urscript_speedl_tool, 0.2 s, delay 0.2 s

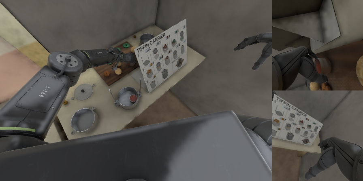R 410 276 282, 0 100 0, -17 0 98, 81, tips 13 -11 103, 18 89 104, 3 90 105, -11 90 102, -24 88 86. L -36 567 535, 7 78 62, -99 0 11, 40, tips 13 -3 104, 13 -75 105, 5 -37 62, -8 -33 55, -18 -33 50. Base. Camera 612, 0 89 46, 100 0 0

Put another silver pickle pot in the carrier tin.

speedl(in_tool([0.000, 0.000, 0.000, 0.00, 0.00, 0.00]), a=5) # right
rq_move(0) # right
set_thumb([0.000, 0.000, 0.000]) # right
set_index([0.000, 0.000, 0.000]) # right
set_middle([0.000, 0.000, 0.000]) # right
set_ring([0.000, 0.000, 0.000]) # right
set_little([0.000, 0.000, 0.000]) # right
speedl(in_tool([0.000, 0.000, 0.000, 0.00, 0.00, 0.00]), a=5) # left
rq_move(152) # left
set_thumb([0.000, -0.010, 0.000]) # left
set_index([0.000, 0.015, 0.000]) # left
set_middle([0.000, 0.000, 0.000]) # left
set_ring([0.000, 0.000, 0.000]) # left
set_little([0.000, 0.000, 0.000]) # left
set_base([0.000, 0.000, 0.00])
